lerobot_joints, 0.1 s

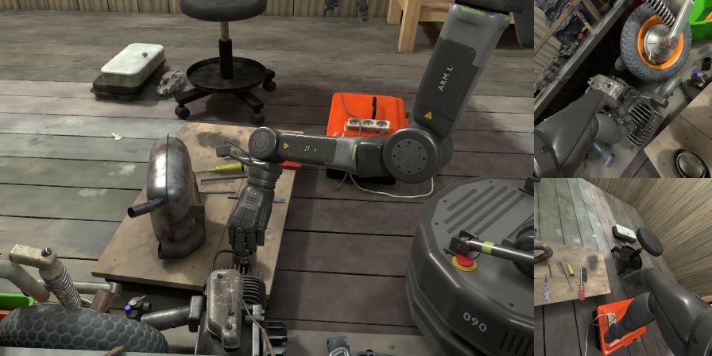R joints 116 19 -94 106 -132 85 -90, 604 5 603, 0 0 -100, 100 0 0, 96, tips 15 -12 123, 21 106 124, 4 106 125, -13 107 122, -28 104 102. L joints 28 14 13 75 -22 -86 105, 409 497 248, 0 0 -100, 44 -90 0, 2, tips 16 -37 125, 23 -54 125, 6 -55 126, -9 -41 65, -21 -39 59. Torso joints 18. Camera -199 960 965, 62 -53 -58, -65 -76 0
{"right_j1.pos": 115.6, "right_j2.pos": 18.8, "right_j3.pos": -94.3, "right_j4.pos": 105.6, "right_j5.pos": -131.6, "right_j6.pos": 84.8, "right_j7.pos": -89.8, "right_grip.pos": 100, "right_thumb_x.pos": 14.9, "right_thumb_y.pos": -12.0, "right_thumb_z.pos": 123.1, "right_index_x.pos": 21.1, "right_index_y.pos": 105.6, "right_index_z.pos": 124.2, "right_middle_x.pos": 3.9, "right_middle_y.pos": 106.3, "right_middle_z.pos": 125.3, "right_ring_x.pos": -12.6, "right_ring_y.pos": 106.7, "right_ring_z.pos": 121.6, "right_little_x.pos": -28.2, "right_little_y.pos": 104.4, "right_little_z.pos": 102.2, "left_j1.pos": 28.4, "left_j2.pos": 14.3, "left_j3.pos": 13.1, "left_j4.pos": 74.6, "left_j5.pos": -22.3, "left_j6.pos": -85.8, "left_j7.pos": 104.7, "left_grip.pos": 3, "left_thumb_x.pos": 16.1, "left_thumb_y.pos": -36.7, "left_thumb_z.pos": 124.9, "left_index_x.pos": 23.4, "left_index_y.pos": -53.7, "left_index_z.pos": 125.1, "left_middle_x.pos": 5.9, "left_middle_y.pos": -54.6, "left_middle_z.pos": 125.5, "left_ring_x.pos": -9.5, "left_ring_y.pos": -40.5, "left_ring_z.pos": 65.3, "left_little_x.pos": -21.1, "left_little_y.pos": -39.3, "left_little_z.pos": 59.0, "t1.pos": 17.7}

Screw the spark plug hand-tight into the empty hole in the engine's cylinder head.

{"right_j1.pos": 115.6, "right_j2.pos": 18.8, "right_j3.pos": -94.3, "right_j4.pos": 105.6, "right_j5.pos": -131.6, "right_j6.pos": 84.8, "right_j7.pos": -89.8, "right_grip.pos": 100, "right_thumb_x.pos": 14.9, "right_thumb_y.pos": -12.0, "right_thumb_z.pos": 123.1, "right_index_x.pos": 21.1, "right_index_y.pos": 105.6, "right_index_z.pos": 124.3, "right_middle_x.pos": 3.9, "right_middle_y.pos": 106.3, "right_middle_z.pos": 125.3, "right_ring_x.pos": -12.6, "right_ring_y.pos": 106.7, "right_ring_z.pos": 121.6, "right_little_x.pos": -28.2, "right_little_y.pos": 104.3, "right_little_z.pos": 102.2, "left_j1.pos": 17.1, "left_j2.pos": 21.2, "left_j3.pos": 6.5, "left_j4.pos": 83.7, "left_j5.pos": -15.8, "left_j6.pos": -70.2, "left_j7.pos": 89.5, "left_grip.pos": 0, "left_thumb_x.pos": 15.7, "left_thumb_y.pos": -49.6, "left_thumb_z.pos": 120.3, "left_index_x.pos": 23.0, "left_index_y.pos": -50.5, "left_index_z.pos": 123.5, "left_middle_x.pos": 5.9, "left_middle_y.pos": -49.9, "left_middle_z.pos": 123.0, "left_ring_x.pos": -9.5, "left_ring_y.pos": -40.5, "left_ring_z.pos": 62.8, "left_little_x.pos": -21.0, "left_little_y.pos": -38.7, "left_little_z.pos": 56.7, "t1.pos": 17.6}
